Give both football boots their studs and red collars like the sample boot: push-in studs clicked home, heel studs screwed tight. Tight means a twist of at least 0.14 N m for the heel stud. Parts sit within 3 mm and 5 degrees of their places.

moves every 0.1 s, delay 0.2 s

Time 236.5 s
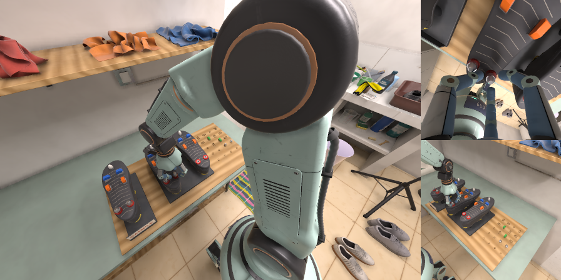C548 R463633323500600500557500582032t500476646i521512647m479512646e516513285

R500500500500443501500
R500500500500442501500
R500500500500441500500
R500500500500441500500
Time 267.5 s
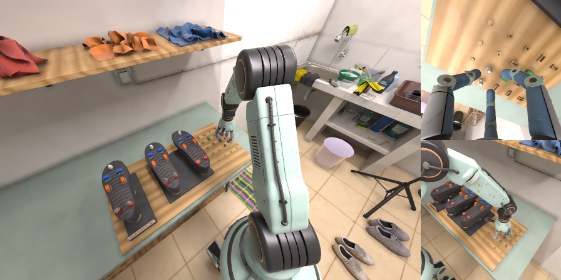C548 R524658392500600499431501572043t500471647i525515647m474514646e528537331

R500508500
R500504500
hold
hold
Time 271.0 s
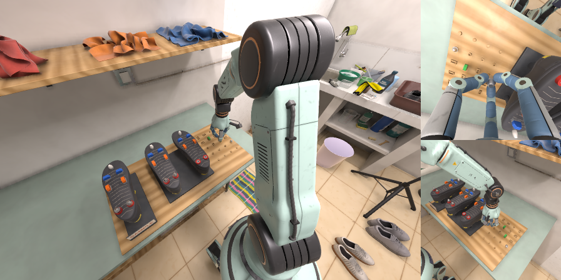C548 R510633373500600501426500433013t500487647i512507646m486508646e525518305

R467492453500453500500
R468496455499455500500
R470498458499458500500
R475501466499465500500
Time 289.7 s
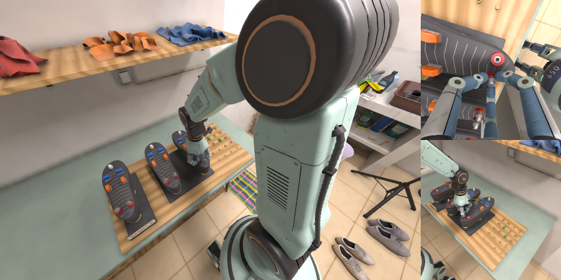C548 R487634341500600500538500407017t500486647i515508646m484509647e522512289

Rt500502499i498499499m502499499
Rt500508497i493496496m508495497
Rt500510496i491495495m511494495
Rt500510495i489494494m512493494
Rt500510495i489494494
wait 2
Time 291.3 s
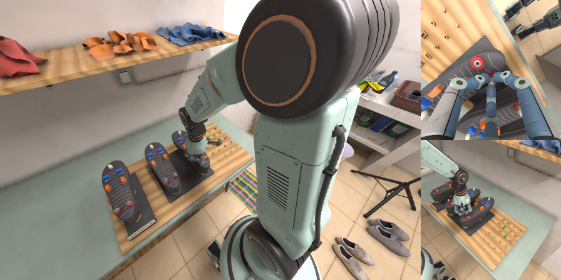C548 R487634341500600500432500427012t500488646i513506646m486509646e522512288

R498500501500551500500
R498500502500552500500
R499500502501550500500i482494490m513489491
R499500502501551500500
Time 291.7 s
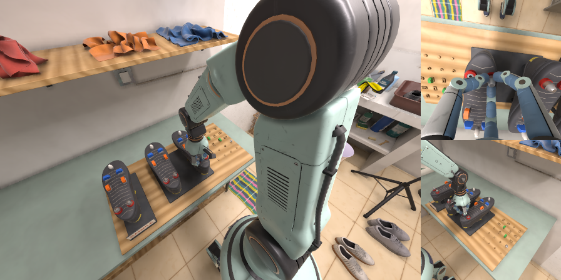C548 R487634341500600500400500495012t500488646i513505646m486509646e522512289

R499500503500552500500
R499500503500551500500i482495490m512488492
R499500503500551500500
R500500503501550500500
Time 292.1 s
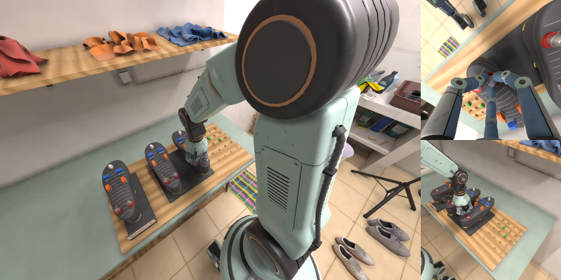C548 R487634340501600500426501567012t500487647i513505646m487508646e522512289

R501500503501551500500
R501500503501551500500
R501500503500551500500
R502500503500551500500
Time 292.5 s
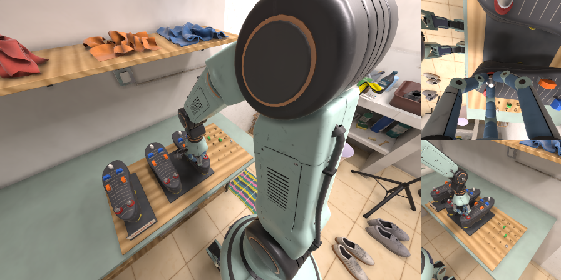C548 R486634341501600500494500600013t500487647i513505646m486507646e522512289

R502500503501551500500
R502500502501552500500t501514493i482497491
R502500502500551500500
R502500502500551500500
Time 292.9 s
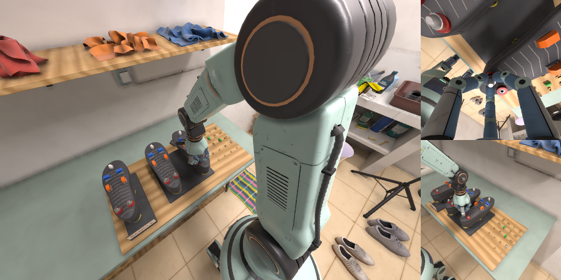C548 R486634341500600500567500575013t500487647i513505646m485507646e522512289

R502500501501550500500
R503500500501550500500t501515493i485495492
R502500500500552500500
R502500500500552499500
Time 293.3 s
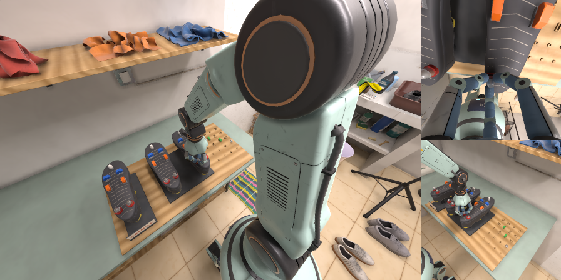C548 R486634341500600500600500507013t500487647i511506646m484506646e522512288

R502500500500551499500
R501500499500545500500t501514493i485494492m516492492
R501500499500527500500
hold
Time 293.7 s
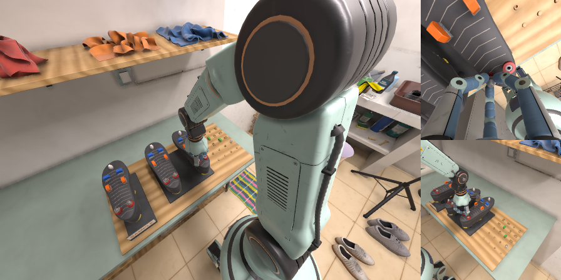C548 R486634341500600500577500436013t500488647i511506646m484507646e522512289

hold
Rt501513493i486493492
Rt500506497i493497497m507495497
R501499499t500499500i500501500m499500500
R501499499500495500500t500498500i502501500m498501500
R501500499500488500500t500496500i503502500m496502500
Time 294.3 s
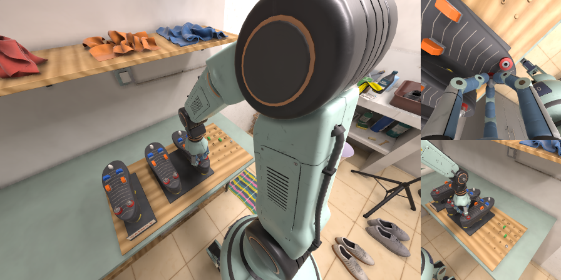C548 R487634341500600500572500430014t500486647i512506646m484507647e522512288

R500500499500469500500t500490500i508505500m493506500
R500500499500451500500t500490499m495505500
R500500500500444500500t500493499m499502500
R500500500500442500500t500499499m501500500
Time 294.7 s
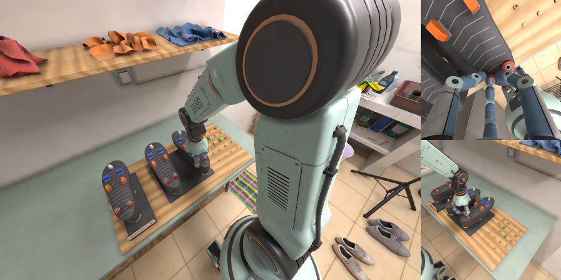C548 R487634341500600500595500469030t500477647i518510646m478512647e522512288

R500500500500442500500t500501500
R500500500500442500500m501500500
R500500500500441500500
R500500500500442500500
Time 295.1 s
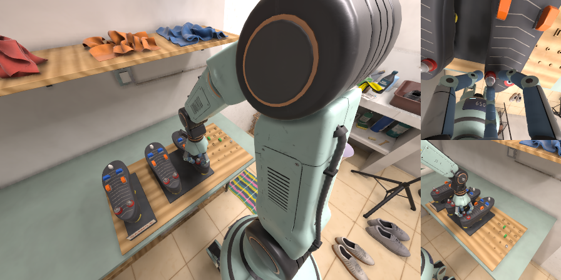C548 R487634341500600500584499554032t500476646i521512646m479512647e522512288

R500500500499442500500
R500500500499442500500
R500500501500441500500
R500500500500442500500
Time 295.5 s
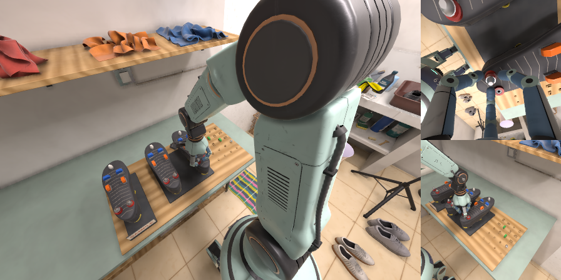C548 R487634341500600500511500599032t500476646i521512646m479512647e522512288

R500500500500441500500
R500500500500442500500
R500500500500443500500
R500500500500443500500
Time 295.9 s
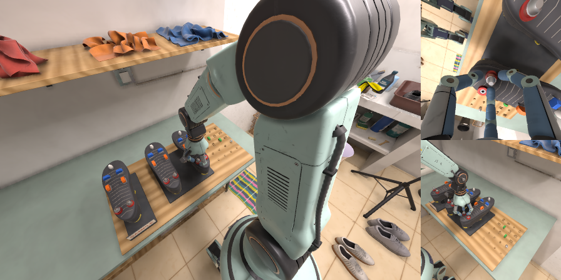C548 R487634341500600500429500570032t500476646i521512646m479512647e522512288

R500500500500442500500
R500500500500441500500
R500500500500442500500
R500500500500442500500
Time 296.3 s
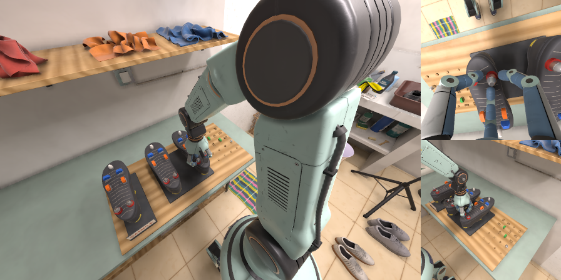C548 R487634341500600500401500489032t500476646i521512646m479512647e522512288

R500500500500442500500
R500500500500442500500
R500500500500442500500
R500500500500442500500
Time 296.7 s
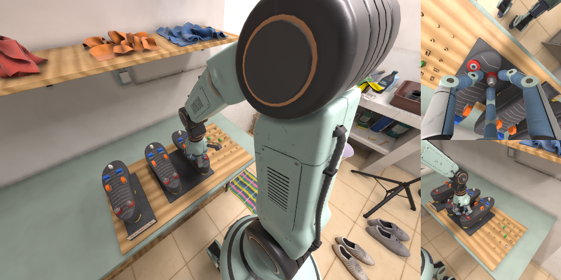C548 R487634341500600500446500416032t500476646i521512646m479512647e522512288

R500500500500443500500
R500500500500447500500
R500500500500467500500
R500500500500489500500
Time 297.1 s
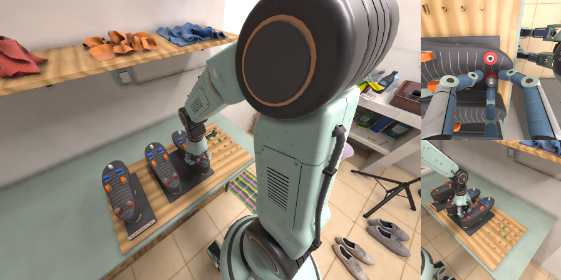C548 R487634341501600500529500404032t500476646i521512646m479512647e522512288

hold
R500500500500500501500
hold
hold
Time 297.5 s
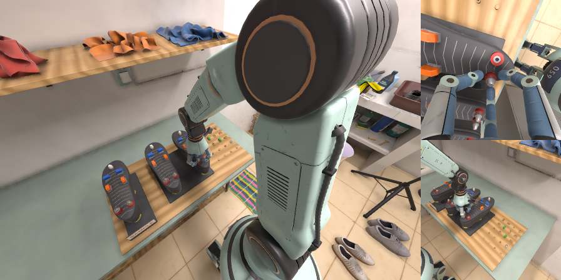C548 R487634341500600500538500408032t500476646i521512646m479512647e522512288

Rt500505500i496498500m504498500
hold
Ri496498500m504498500
Rt500505500i496498500m504497500
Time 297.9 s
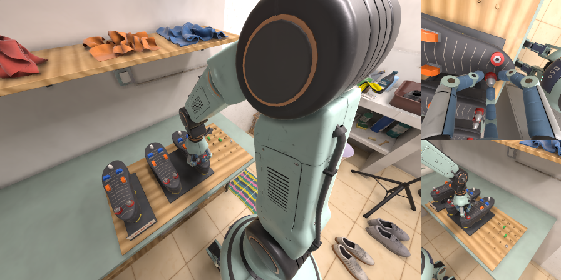C548 R487634341500600500538500408026t500479646i519511647m481511647e522512288

Ri496498500m504497500
Rt500504500i496498500m504497500
Rt500505500i496498500m501500500
R500500501t500499500i496497500
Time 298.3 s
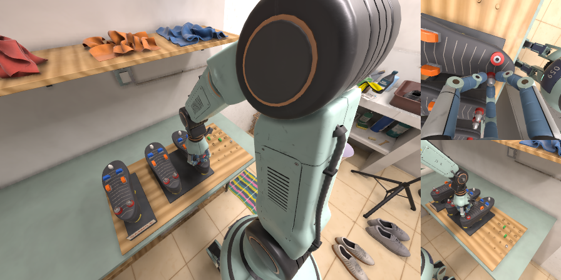C548 R487634341500600500538500408017t500484647i514508647m485509647e522512288

Rt500501500i499499500m503499499
Rt500505497i493496496m510494495
Rt500510496i489493493m514492493
Ri488493493m514492493
Rt500509496
Ri489494494
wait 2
R500500500500504500500
R500500500500522499500
